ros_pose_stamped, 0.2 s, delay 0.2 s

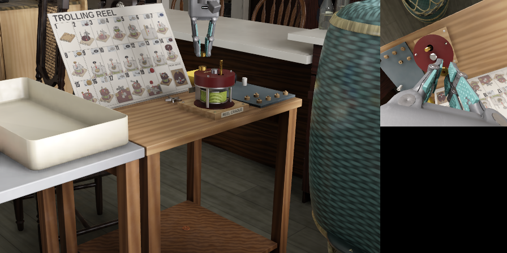R 621 -79 176, 1 0 -100, 69 73 1, 16. Camera -363 1101 473, 62 -71 -33, -75 -66 1
pose: {position: {x: 0.6212, y: -0.0786, z: 0.1756}, orientation: {x: 0.370, y: 0.929, z: 0.002, w: 0.006}}
gripper: {position: 0.0157}

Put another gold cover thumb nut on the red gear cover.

pose: {position: {x: 0.5761, y: -0.0519, z: 0.1493}, orientation: {x: 0.130, y: 0.992, z: -0.001, w: 0.002}}
gripper: {position: 0.0090}
